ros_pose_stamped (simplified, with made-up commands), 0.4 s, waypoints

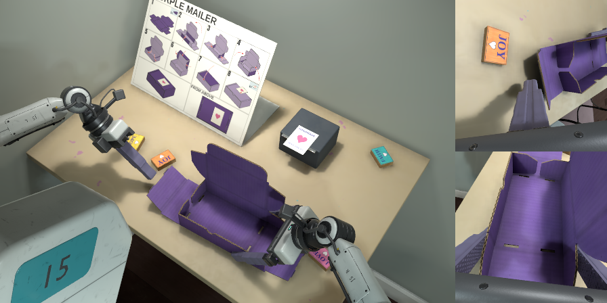R 508 -53 19, 0 72 -69, 100 1 1, 121. L 505 248 53, 9 -64 -77, -6 -77 63, 0. Base. Camera -15 -336 1087, 52 34 -78, 54 -84 -1
right_pose: {position: {x: 0.5077, y: -0.0535, z: 0.0192}, orientation: {x: -0.646, y: -0.655, z: -0.279, w: 0.275}}
right_gripper: {position: 0.1206}
left_pose: {position: {x: 0.5051, y: 0.2479, z: 0.0531}, orientation: {x: 0.939, y: -0.013, z: 0.051, w: 0.339}}
left_gripper: {position: 0.0000}
base: {forward: 0.0000, left: 0.0000, turn_left: 0.000}

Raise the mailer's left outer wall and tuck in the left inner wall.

right_pose: {position: {x: 0.5079, y: -0.0556, z: 0.0222}, orientation: {x: -0.633, y: -0.639, z: -0.308, w: 0.310}}
right_gripper: {position: 0.1190}
left_pose: {position: {x: 0.5061, y: 0.2227, z: 0.0248}, orientation: {x: 0.924, y: -0.017, z: 0.048, w: 0.380}}
